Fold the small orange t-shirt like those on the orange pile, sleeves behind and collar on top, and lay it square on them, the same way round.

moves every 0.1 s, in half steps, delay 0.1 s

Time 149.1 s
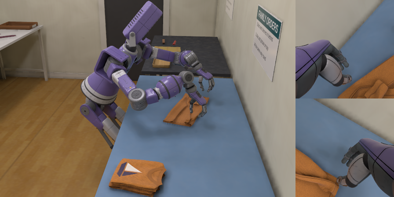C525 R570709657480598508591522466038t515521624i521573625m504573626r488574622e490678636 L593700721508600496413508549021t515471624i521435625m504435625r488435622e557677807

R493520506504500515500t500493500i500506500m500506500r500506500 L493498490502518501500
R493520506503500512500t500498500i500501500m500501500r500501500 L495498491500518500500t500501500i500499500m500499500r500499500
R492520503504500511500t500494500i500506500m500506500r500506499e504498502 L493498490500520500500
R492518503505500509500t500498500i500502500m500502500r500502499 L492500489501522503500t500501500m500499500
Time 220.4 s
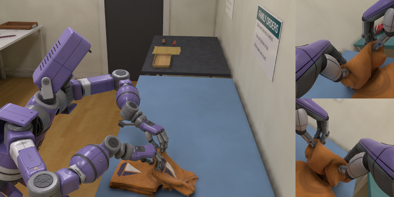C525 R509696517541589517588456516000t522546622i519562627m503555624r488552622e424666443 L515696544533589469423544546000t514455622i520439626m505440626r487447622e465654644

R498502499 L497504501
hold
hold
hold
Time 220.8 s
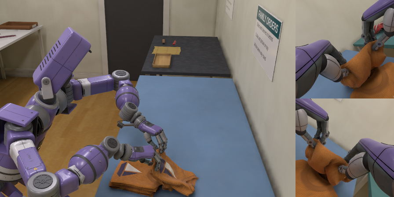C525 R508696517541590517588456516000t522546622i519562627m503555624r488552622e423666442 L514697544532590469423544546000t514455622i520439626m505440626r487447622e465655644

hold
R497502501 L498500499
R495504502 L496502500
R488508503 L489508504
R483510503 L482510505
R478512505 L476512504e496502503
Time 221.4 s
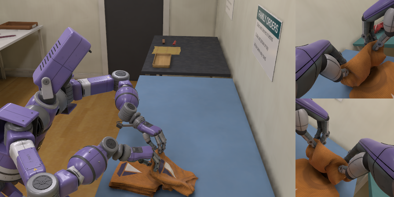C525 R506698518541590517588456516000t522546622i519562627m503555624r488552622e423667442 L512698545532590469423544546000t514455622i520439626m505440626r487447622e465656645

R473514505 L473514505
R471516506 L472516507
R471518506 L471518506
R469516505 L469516505
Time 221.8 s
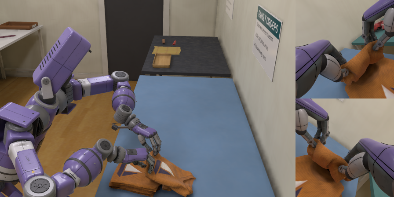C525 R501701519541589517588456516000t522546622i519562627m503555624r488552622e420669441 L507701546532589469423544546000t514455622i520439626m505440626r487447622e464657646

R468516507e488504492 L469516505
R470514508 L469516505
R472514507 L471514506
R474514503 L475512506
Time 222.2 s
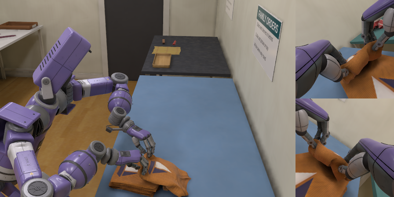C525 R495704520541589517588456516000t522546622i519562627m503555624r488552622e418670440 L501704547533589469423544546000t514455622i520439626m505440626r487447622e463660648

R479510503 L480510504
R486506502 L484508501
R490504502 L490504502
hold
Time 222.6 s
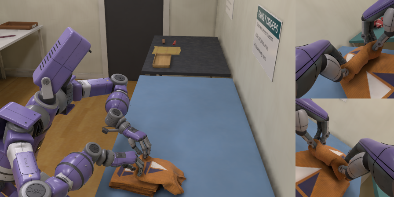C525 R490706521541589517588456516000t522546622i519562627m503555624r488552622e416672440 L496706548533589469423544546000t514455622i520439626m505440626r487447622e462662649

hold
R500500500
L500500500
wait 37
B498500500
B489500500
B475500500
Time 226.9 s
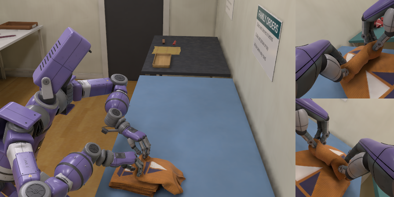C525 R490706521541590517589456516000t522546622i519562627m503555624r488552622e416672440 L496706548532590469423544546000t514455622i520439626m505440626r487447622e461663649

B463501501
B460501501
B470501500
hold
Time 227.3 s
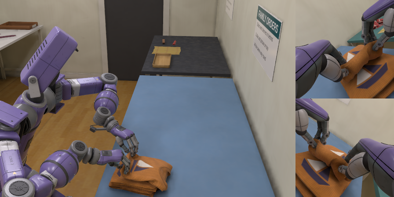C525 R475706524541589517588456516000t522546622i519562627m503555624r488552622e403672442 L480706551533589469423544546000t514455622i520439626m505440626r487447622e448663652

hold
hold
hold
hold
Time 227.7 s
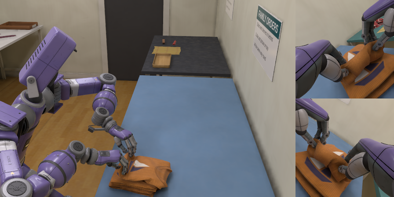C525 R474706524541590517589456516000t522546622i519562627m503555624r488552622e400672443 L480706551532590469423544546000t514455622i520439626m505440626r487447622e445663653

hold
hold
hold
hold
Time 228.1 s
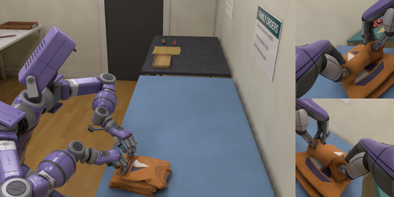C525 R474706524541590517588456516000t522546622i519562627m503555624r488552622e400672443 L480706551532590469423544546000t514455622i520439626m505440626r487447622e445663653

hold
hold
R497500501 L497502501
R496502500 L496502500
R491504500 L493504501
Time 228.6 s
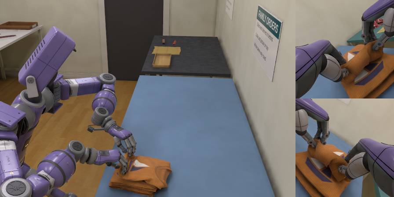C525 R474706524541590517588456516000t522546622i519562627m503555624r488552622e400672443 L479706551532590469423544546000t514455622i520439626m505440626r487447622e445663653

R488506501 L488506501
R487508500501500498500 L485508504498500499500
R485510500 L483510503
R482512501501500498500 L483512503
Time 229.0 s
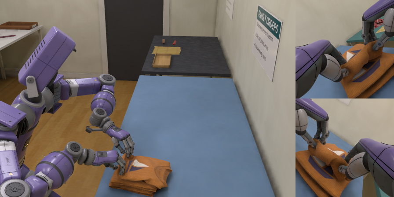C525 R472707525542589517588456516000t522546622i519562627m503555624r488552622e399673443 L477707552533589469423544546000t514455622i520439626m505440626r487447622e445664653

R484512501 L485512504499500497500
R484514501501500498500 L485514504
R486514502 L486514502
R488514503501500498500 L488514503498498499500
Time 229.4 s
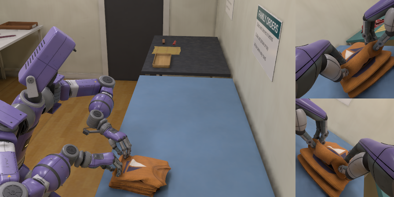C525 R468710525543589518588454516000t522546622i519562627m503555624r488552622e396676442 L474710552534589468424546546000t514455622i520439626m505440626r487447622e443667654

R490512502 L490512502
R493510501 L492510503
R496506500 L495506502
hold
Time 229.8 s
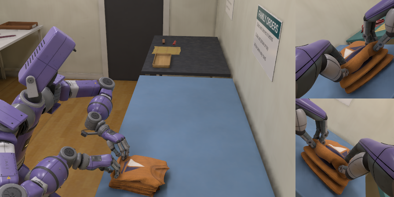C525 R466712525544588518587454516000t522546622i519562627m503555624r488552622e395677442 L472712553535588468423546545000t514455622i520439626m505440626r487447622e443669654

hold
L500502500
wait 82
R497500501 L497502501501500498500
R496498503499502497500 L496500500
R495496502 L496500500500502500500
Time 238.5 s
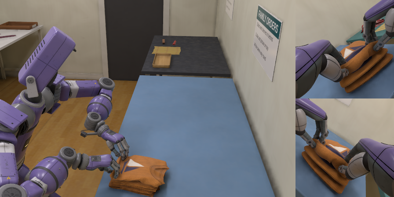C525 R466712525544588518587453516000t522546622i519562627m503555624r488552622e394678442 L471712553536588468424547545000t514455622i520439626m505440626r487447622e443670654

R495496502 L496498500
hold
hold
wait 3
R498500499501500503500t498529483i500471488m502491496 L497500501502500501500t506470483i500526488m500514493r501500500
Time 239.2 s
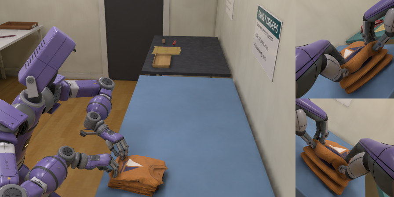C525 R465712526545588517587453515000t522546622i519562627m503555624r488552622e395678442 L471712553535588468424547545000t514455622i520439626m505440626r487447622e442669655

R496500498500498504500t496515493i501481493m502496498r500503500 L496500503503498504500t503485493i500517494m500509496r500497500
R496498498499498506500t493495501i501493498m501503501r500508500 L496498503503498504500t501504501i501505498m499502498r500493500
R496498500t492490503i500496499m500503501r500507500 L496498503503500504500t501510503i501502499m500501499
R496498500500500504500t491484502i500501498m500508500r500509500 L496498503503502504500t500515502i501497499m500496499r500491500
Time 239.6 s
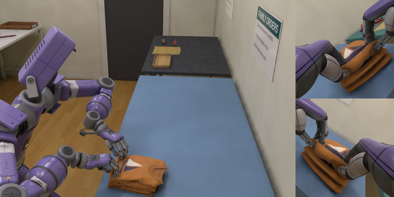C525 R464712525542589518588455516001t523544622i521562627m504556625r488555622e394677442 L470712553534589469423545545002t515457622i521440626m504440626r487444622e443669654

R496500498498500504500t493491501i500498498m500504500r500502500 L497500501503500504500t500510501i500499499m500498499r500497500
R496500498498500504500t496488500i500505499m500507500r500506500 L497500501503500504500t500511500i500493499m500494500r500494500
R496500498498500504500t500495499i500505500r500505500 L496498500t500505500i500495500e504488500
R498496499500500504500t502498500 L497496501501500503500t500501500
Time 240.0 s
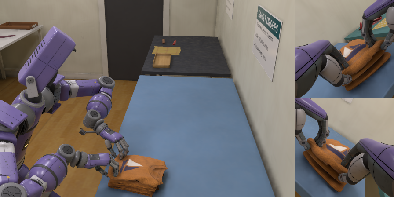C525 R463712525539590517589458517022t513527625i521563625m504564625r488563622e395676442 L469712554531591471422542547023t515473624i521436625m504436625r487436622e443668654

R500494500500500504500t502501500i500503501m500502500r500503500 L500494500503500504500t500499500m500498500r500498500
R500488500497500505500 L500490500504500506500
R500484500497500507500t501500500i500501500m500501500 L500482500506502507500i500499500m500499500r500499500
R500478500497498512500r500501500e518470499 L499478502507502508500t500501500
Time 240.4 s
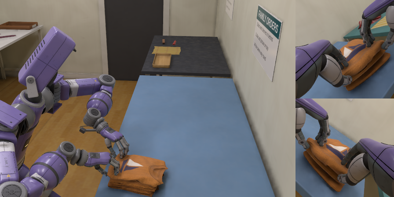C525 R463710525537592516590461517026t515527625i521567626m504567625r488567622e396675442 L469710554529592472421539547025t515473624i521433625m504433625r487433622e444665654

R500474500496498514500t500499500i500501500m500501500r500502500 L499474502508500511500i500498500m500499500r500498500
R501470498495498515500m500501500r500501500 L499470502510500511500i500499500
R502466496494498517500t500498500i500502500m500502500r500501500 L501466503512502512500t500501500i500499500m500498500
R502464492492500516500i500501500 L505464504511502514500t500501500m500499500
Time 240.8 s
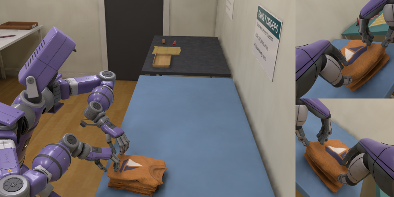C525 R463704525526596514594472519027t515526624i521568626m504568625r488569622e400669442 L468704555521596479419529551027t515474624i521432625m504432625r487431622e445659653

R502462490493500515500i500501500r500501500 L506462507511500514500t500502500i500499500m500499500r500499500
R504458486493498515500t500499500 L508460512512500512500e499450497
R507458481494498517500t500499500i500501500m500501500r500502500 L509458518512502512500i500499500m500499500r500499500
R508456477493500519500r500501500 L514456522513502515500t500501500i500499500m500499500
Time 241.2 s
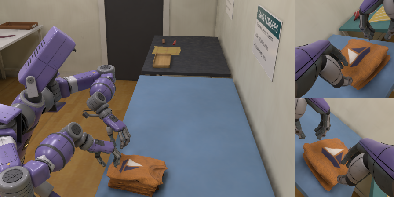C525 R463697523516598509596482521030t515525624i521569625m504569625r488570622e403661442 L469697556512598486417518553030t515476624i521431625m504431625r487430622e446650652

R509458476492500518500t500498500i500502500m500502500r500502500 L513458524513500515500t500502500i500498500m500498500r500499500
R508456473493502515500m500501500r500501500 L515458525512498512500t500501500
R507460470496504514500t500498500m500501500r500501500 L515458525510498511500t500502500r500498500
R506460468497506512500i500501500m500501500 L517460525508496511500t500501500m500499500
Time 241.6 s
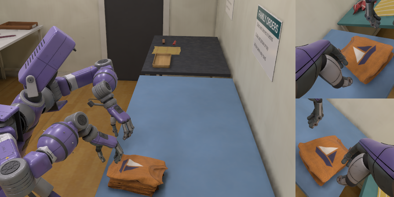C525 R464688517504600504598495521033t515523624i521571625m504571625r488572622e404654443 L472688562503600495416505554033t515477624i521429625m504429625r487429622e444642653

R506460468497508512500i500501500r500501500 L518462528507496508500t500502500i500499500m500499500
R506464468498508510500t500499500m500501500 L518464528506496507500m500499500
R506466468496506509500t500499500i500501500m500501500r500502500e496476498 L520466529507496508500i500498500m500499500r500499500
R505468465496506509500m500501500r500501500e494476499 L522466528507496508500i500499500m500499500e492480503
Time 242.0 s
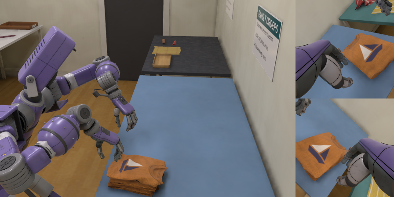C525 R465679510495600502599505516036t515522624i521572625m504572625r488573622e404649443 L475679568495600500414496551036t515479624i521428625m504428625r487428622e442638655

R505470465498506510500t500498500i500501500m500501500r500501500 L522468528507496508500t500501500i500499500m500499500r500499500
R505470465498506510500t500499500i500501500m500501500 L520470527506496507500m500499500
R506476468496506509500t500499500i500501500m500501500r500501500 L519476525506496507500t500501500i500499500m500499500r500499500
R505478471497504507500 L519478525505496504500
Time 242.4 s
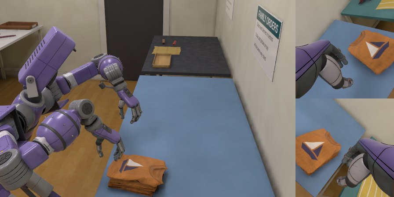C525 R466673503489599501599511512038t515520624i521573626m504573625r488574622e403645443 L479673574490599505414489549038t515479624i521427625m504427625r487427622e441635655

R503482475497504505500t500499500i500501500m500501500 L517482521505498504500m500499500
R502484477498504504500 L516484518505498504500
R504488482498502504500 L513488515503498504500
R503492488498502504500 L509492509501498503500
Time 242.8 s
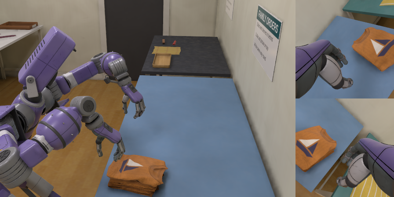C525 R466669497484599499598516508040t514520624i521574626m504574625r488574622e402643443 L483669579486599508413484547039t515480624i521426625m504426625r487426622e441634655

R502494492 L506496507502498501500
hold
hold
hold
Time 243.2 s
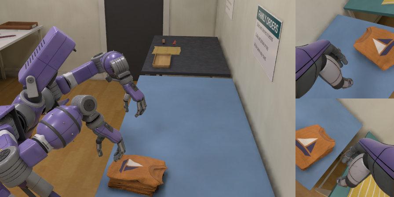C525 R467668495483598499598517507040t514520624i521574626m504574625r488574622e402643443 L484668580485599508413483546039t515480624i521426625m504426625r487426622e441633655

Lt500501500r500499500
R497500501t501498500i500502500m500502500r500502500 L498500499t500503500i500498500m500498500r500497500
R495500502 L494498499
R494498504t500498500r500502500 L492498498501500503500i500497500m500498500
R491498505499500502500t500496500i500503500m500503500r500504500 L491498500t501503500i500496500m500497500r500497500
R490498507t500498500i500502500m500502500r500502500 L489498499i500498500m500498500
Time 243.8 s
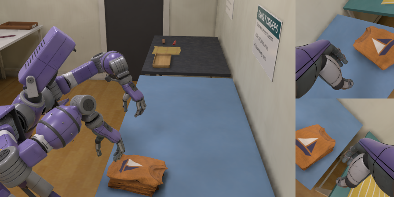C525 R466668495483598499598517507043t515518624i521576626m504576625r488576622e402643443 L483668580485598509413483546043t514482624i521424625m504424625r487423622e440633655

R489498508501500503500t500494500i500505500m500505500r500506500 L487498499t500506500i500495500m500495500r500495500
R488498508501500503500t500498500i500502500m500502500r500502500 L487498499501500503500t500503500i500498500m500498500r501498500
R486498507t500493500i500507500m500506500r500506500 L485498500t500507500i500493500m500493500r501494500
R483498508499500502500t500498500i500502500m500502500r500501500 L485496500t500502500i500498500m500498500r500498500
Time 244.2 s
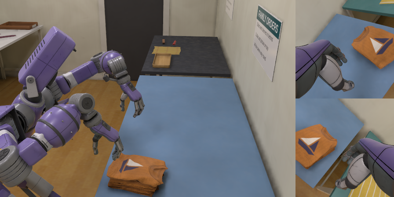C525 R463667497481598499598519507052t515513624i521580626m504580626r487581622e402642443 L480667580483598509413481545053t515487624i521419625m504419625r487419622e440633655

R482498509t500493500i500506500m500506500r500506500 L483496499501500503500t500506500i500494500m500494500r500493500
R484498510501500503500t500498500i500502500m500502500r500502500 L483496499t500502500i500498500m500498500r500498500
R485498508500500504500t500493500i500507500m500507500r500507500 L483498499501500503500t500507500i500493500m500493500r500493500
R485496508t500498500i500502500m500503500r500503500 L483498499501500503500t500502500i500498500m500498500r500499500
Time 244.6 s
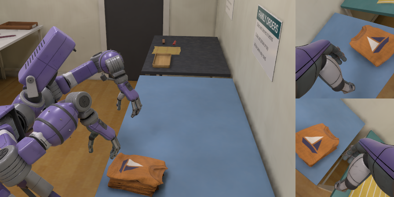C525 R460667499480598499598520507063t515508624i521586626m504585626r487586622e402642443 L477667580482598510413479545063t515492624i521414625m504414625r488413622e440632655

R485496508t500493500i500507500m500507500r500507500 L483496499501500503500t500507500i500494500m500494500r500494500
R485496508499500502500t500497500i500502500m500503500r500503500 L483496499t500503500i500498500m500498500r500498500
R485498508t500492500i500507500m500507500r500507500 L486498498501500503500t500507500i500493500m500493500r500493500
R487498509501500503500t500497500i500503500m500503500r500503500 L487498499t500503500i500498500m500497500r500497500
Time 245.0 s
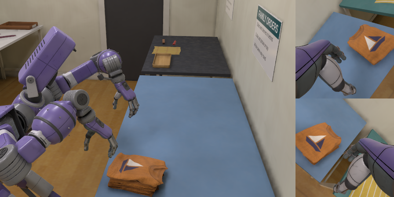C525 R457666500478598498597522507073t515503625i521591626m504591626r487592622e402641443 L473666579480598510414478545073t515497624i521409625m504409626r488409622e439632656

R489498506501500503500t500493500i500508500m500508500r500507500 L487498499501500503500t500507500i500493500m500493500r500493500
R489498506t500497500i500504500m500504500r500504500 L489498499t500503500i499497500m500497500r500497499e496490498
R491498505499500502500t500492499i500507499m500508500r500508499 L489498499t500507500i499493500m500492500r500492499
R492498503t500496499i499503499m500504499r500504499 L491498500t500503500i500497500m500496500r500496500
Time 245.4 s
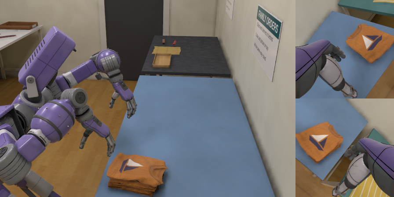C525 R454666502477597498597523507090t515495625i522600626m504599626r487599622e402641443 L470666579479597511414476545088t515505625i521402626m504402626r487402622e439631656

R494500504t501494499i500505499m500506500r500506500 L494500499t501506499i500494499m500493500r500494500
Ri500503499 Lr500496500
hold
hold
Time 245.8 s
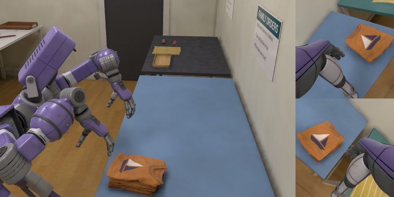C525 R452665503476597498597524507096t515488623i521605624m503606626r487606622e402640443 L469665579479597511414476545096t515511623i521395625m504395626r487395622e439630656

hold
hold
hold
hold
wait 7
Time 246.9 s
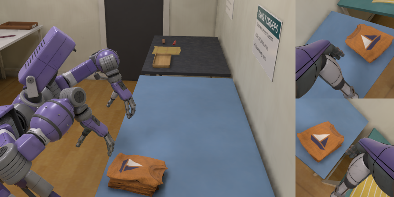C525 R452665503476597498597524507096t516488623i521606624m503606626r487607622e402640443 L469665579479597511414476545096t516512623i521395624m504394626r487394622e439630656

hold
hold
hold
hold
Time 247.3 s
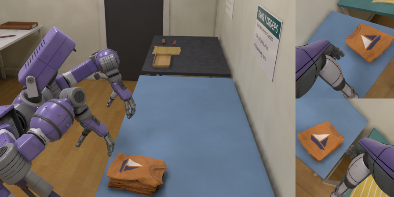C525 R452665503476597498597524507096t516488623i521606624m503606626r487607622e402640443 L469665579479597511414476545096t516512623i521395624m504394626r487394622e439630656

hold
hold
hold
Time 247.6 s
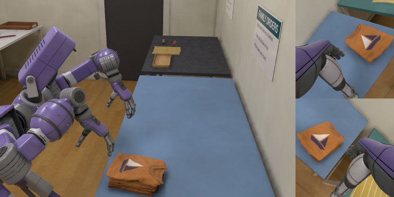C525 R452665503476597498597524507096t516488623i521606624m503606626r487607622e402640443 L469665579479597511414476545096t516512623i521395624m504394626r487394622e439630656

hold
hold
hold
hold
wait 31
done
